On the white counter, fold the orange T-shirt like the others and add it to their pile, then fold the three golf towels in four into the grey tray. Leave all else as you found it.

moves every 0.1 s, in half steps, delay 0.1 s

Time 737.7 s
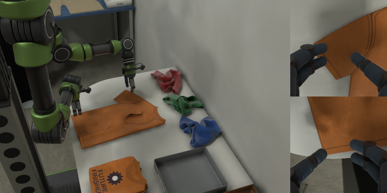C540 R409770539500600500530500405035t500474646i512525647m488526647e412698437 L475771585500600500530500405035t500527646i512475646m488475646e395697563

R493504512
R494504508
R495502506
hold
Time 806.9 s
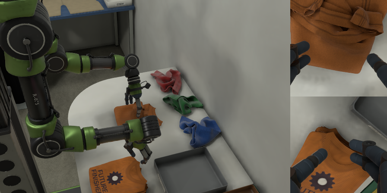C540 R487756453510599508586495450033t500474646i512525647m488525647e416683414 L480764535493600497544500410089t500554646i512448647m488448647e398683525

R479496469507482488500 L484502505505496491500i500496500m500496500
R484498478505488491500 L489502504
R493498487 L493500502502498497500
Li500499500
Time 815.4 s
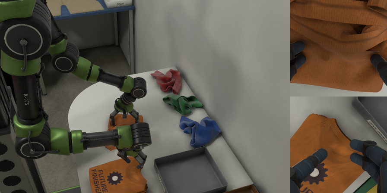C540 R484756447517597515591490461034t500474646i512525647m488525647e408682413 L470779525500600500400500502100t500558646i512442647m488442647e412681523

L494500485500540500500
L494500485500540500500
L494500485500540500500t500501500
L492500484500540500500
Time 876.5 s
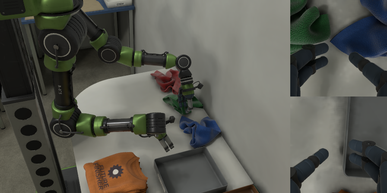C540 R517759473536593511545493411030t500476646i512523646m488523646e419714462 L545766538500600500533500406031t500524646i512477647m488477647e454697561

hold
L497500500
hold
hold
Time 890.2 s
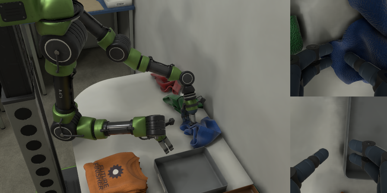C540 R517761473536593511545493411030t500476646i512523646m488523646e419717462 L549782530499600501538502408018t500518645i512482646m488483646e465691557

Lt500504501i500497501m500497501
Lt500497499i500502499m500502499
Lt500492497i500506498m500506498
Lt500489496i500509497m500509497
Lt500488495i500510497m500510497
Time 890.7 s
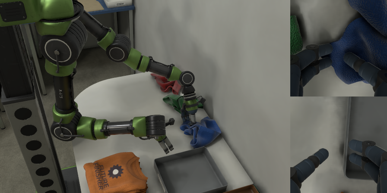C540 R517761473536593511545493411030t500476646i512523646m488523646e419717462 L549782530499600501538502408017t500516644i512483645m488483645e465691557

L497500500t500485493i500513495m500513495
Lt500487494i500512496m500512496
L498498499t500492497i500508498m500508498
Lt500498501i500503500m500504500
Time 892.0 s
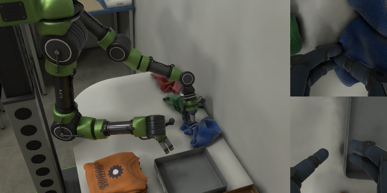C540 R517761473536593511545493411030t500476646i512523646m488523646e419717462 L549783530499600502538502408000t500502641i512495644m488496644e465690557

L497500500i500516491
Lm500516491
Lt500484490i500516492
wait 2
L493490500m500516491
L487480500i500516491
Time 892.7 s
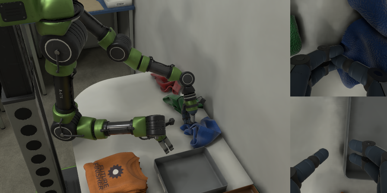C540 R517761473536593511545493411030t500476646i512523646m488523646e419717462 L549783530499600502538502408000t500498639i512498643m488498643e465690556

L482472501t500483489
L480466500
L480466500m500516491
L483468499
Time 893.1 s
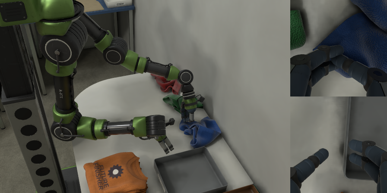C540 R517761473536593511545493411030t500476646i512523646m488523646e419717462 L547779530499600502538502408000t500498639i512498643m488498643e460695557

L487478500m500517491
hold
hold
Lt500485490i500514492m500515492
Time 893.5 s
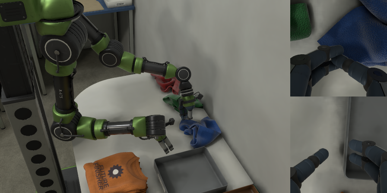C540 R517761473536593511545493411030t500476646i512523646m488523646e419717462 L545776530499600501538502408000t500498639i512499643m488498643e456699557

Lt500491494i500509495m500510495
Lt500496498i500505498m500505498
Lt500502501i500500501m500501500
L497496500t500507503i500495502m500496502
L497490500t500508503i500494502m500495502
L497482500t500507503
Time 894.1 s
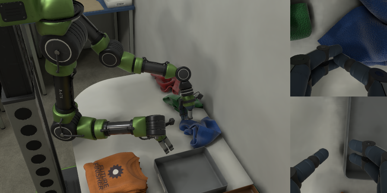C540 R517761473536593511545493411030t500476646i512523646m488523646e419717462 L545775530499600502538502408000t500502641i512496645m488496645e456699557

L498470499i500497501
L502462497t500497499i500503499m500503499
L504456495t500503502i500501501m500501501
L505456494498500499500t500508502i500494501m500492501
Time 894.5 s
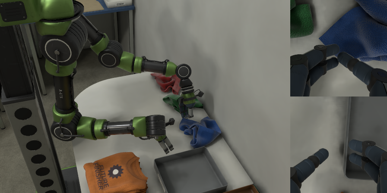C540 R517761473536593511545493411030t500476646i512523646m488523646e419717462 L546771529499600501538502408000t500506643i512493646m488494646e455699558

L509456489491502495500m500492501
L514458485482504494500
L521460479475506490500t500507500i500492500m500492500
L528464474473506489500t500504501i500496500m500496500
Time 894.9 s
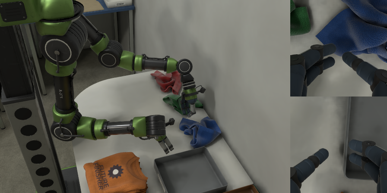C540 R517761473536593511545493411030t500476646i512523646m488523646e419717462 L547764528501600497537497407010t500514645i512487647m488487647e455699558

L528468474475506490500t500506501i500494500m500494500
L524476475480506493500t500504500i500496500m500496500
L515484484486504495500
hold
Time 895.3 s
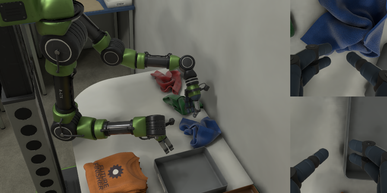C540 R517761473536593511545493411030t500476646i512523646m488523646e419717462 L552759522506598482533481408023t500521646i512481647m488481647e457697559

hold
hold
hold
L497498500498498499500
L497500498497496498500
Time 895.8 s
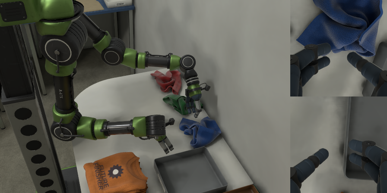C540 R517761473536593511545493411030t500476646i512523646m488523646e419717462 L553758522506598480533479408025t500522645i512480647m488480647e458697559

L496502495495494496500
L496502492492490494500i500499500m500499500
L496504489489486491500
L494506488486484489500t500501500
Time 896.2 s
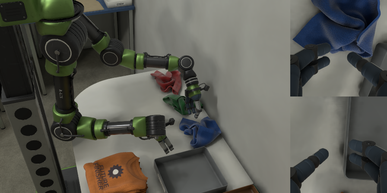C540 R517761473536593511545493411030t500476646i512523646m488523646e419717462 L553759521509597477536475410025t500522645i512479647m488479647e456698559

L497506485484480488500
L495508484481478488500
L498508483480476487500
L497508485478476486500i500499500m500499500
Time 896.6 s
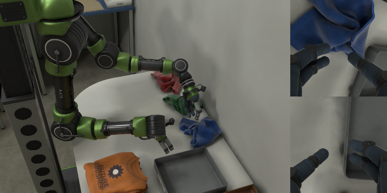C540 R517761473536593511545493411030t500476646i512523646m488523646e419717462 L553760518518594470544465417027t500523645i512479647m488479647e450703560

L497510485479476484500
L497510485479476484500t500501500i500499500m500499500
L498512486479476484500
L498512486479474484500i500499500m500499500
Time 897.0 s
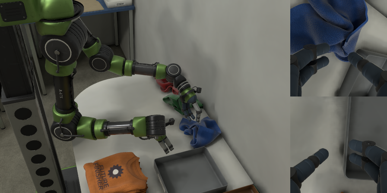C540 R517761473536593511545493411030t500476646i512523646m488523646e419717462 L553762515530587462551452429028t500523645i512478647m488478647e443707560

L499512489479474484500
L499512489479476484500
L499514492484480488500
L500514493489486491500
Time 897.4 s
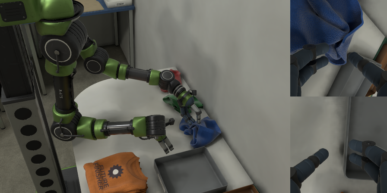C540 R517761473536593511545493411030t500476646i512523646m488523646e419717462 L554764513542581458555441441029t500524645i512477647m488477647e437710560

L500514493494492495500
L502516494
L504514495498498499500
L505514496
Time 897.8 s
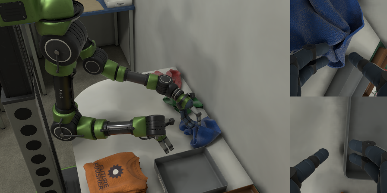C540 R517761473536593511545493411030t500476646i512523646m488523646e419717462 L554766511547577457556436448029t500524645i512477647m488477647e436710559

L506510495
L506508495
L508502493
L509502492
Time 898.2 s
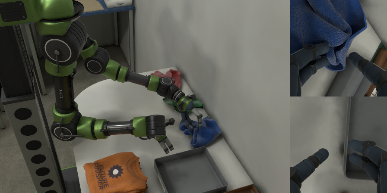C540 R517761473536593511545493411030t500476646i512523646m488523646e419717462 L556769510548577457556436448029t500524645i512477647m488477647e438709559

L510500490
L510500487
L511498489
L511498489
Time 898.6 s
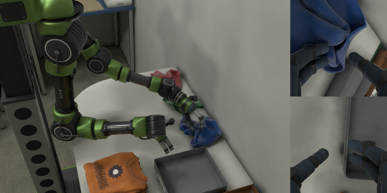C540 R517761473536593511545493411030t500476646i512523646m488523646e419717462 L558769509548577457556436448029t500524645i512477647m488477647e441708558

L511500489
L511500489
L510498490
L509498492
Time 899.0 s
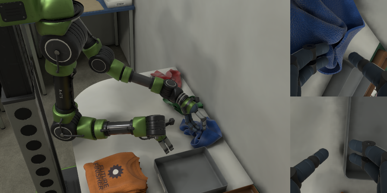C540 R517761473536593511545493411030t500476646i512523646m488523646e419717462 L560769506548577457556436448029t500524645i512477647m488477647e444706556

L505498494
L504498495
hold
hold
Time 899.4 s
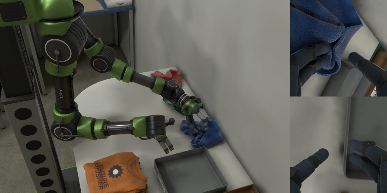C540 R517761473536593511545493411030t500476646i512523646m488523646e419717462 L561769505548577457556436448029t500524645i512477647m488477647e446705556

hold
hold
hold
hold
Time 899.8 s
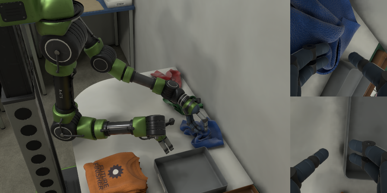C540 R517761473536593511545493411030t500476646i512523646m488523646e419717462 L561769505548577457556436448029t500524645i512477647m488477647e446705555

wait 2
L499498502505502504500t500501500i500499500m500499500
L499498502512504507500t500503500i500497500m500497500
L499496502521508511500
L500498503530510513500t500503500i500497500m500497500
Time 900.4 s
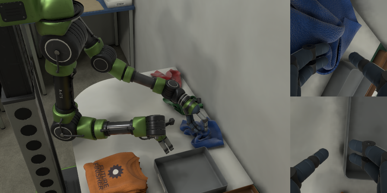C540 R517761473536593511545493411030t500476646i512523646m488523646e419717462 L561769505546578458557438446031t500525645i512476647m488476647e447704555

L502500501533510516500t500503500
L503502502535510517500i500497500m500497500
L503508502532510517500
L503512502529508515500
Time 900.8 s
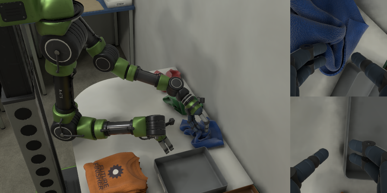C540 R517761473536593511545493411030t500476646i512523646m488523646e419717462 L561770506537588471558453433038t500528645i512473647m488473647e450702553

L502522501525506514500
L500528500519506512500
L502530501514504508500
L500526503511504506500
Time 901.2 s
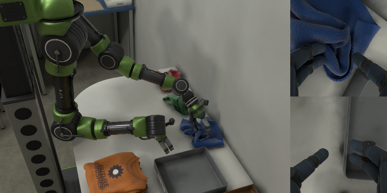C540 R517761473536593511545493411030t500476646i512523646m488523646e419717462 L562773506529594483558469425040t500529645i512472647m488472647e457696550

L499518502
Li500499500
hold
Li500498500m500499500
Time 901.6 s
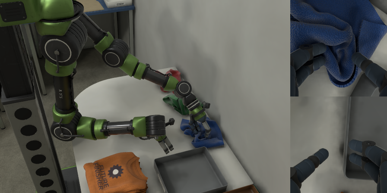C540 R517761473536593511545493411030t500476646i512523646m488523646e419717462 L562777506526596487557474422039t500529645i512473646m488473647e462692548

hold
L496502502i500497501
Lt500498500i500500501m500501500
Lt500491498i500505500m500506499
Lt500496499i500501500m500502500
Lt500490497i500507498m500508498
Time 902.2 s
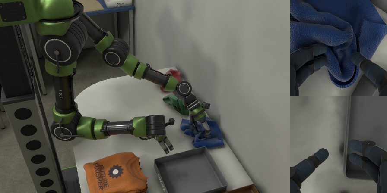C540 R517761473536593511545493411030t500476646i512523646m488523646e419717462 L562777506526596487557474422037t500528645i512474646m488474646e462692548

Lt500500501i500500501m500500501
Lt500494499i500505500m500505499
Lt500503501i500497501m500498501
Lt500493498i500505499m500506499
